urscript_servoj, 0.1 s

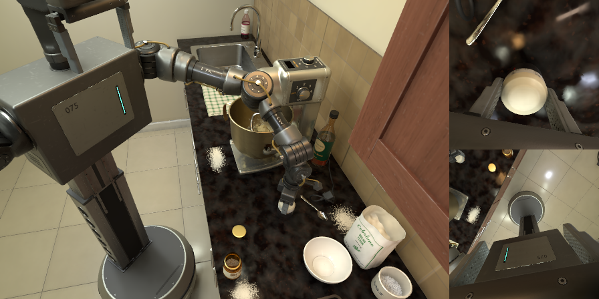R joints 155 6 -116 80 83 115 -37, 314 -39 701, 0 0 -100, 0 -100 0, 110. L joints 84 22 -121 55 -59 13 137, 629 315 49, 0 0 -100, 16 -99 0, 61. Torso joints 922. Camera 780 -326 933, -40 59 -70, 83 56 0
servoj([2.7064, 0.1089, -2.0283, 1.4036, 1.4439, 2.0098, -0.6461]) # right
rq_move(0) # right
servoj([1.4631, 0.3845, -2.1083, 0.9610, -1.0324, 0.2297, 2.3945]) # left
rq_move(114) # left
set_torso([0.922])

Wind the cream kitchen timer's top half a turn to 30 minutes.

servoj([2.7043, 0.1078, -2.0285, 1.4007, 1.4418, 2.0108, -0.6490]) # right
servoj([1.4543, 0.3766, -2.1161, 0.9421, -1.0231, 0.2381, 2.3721]) # left
rq_move(143) # left
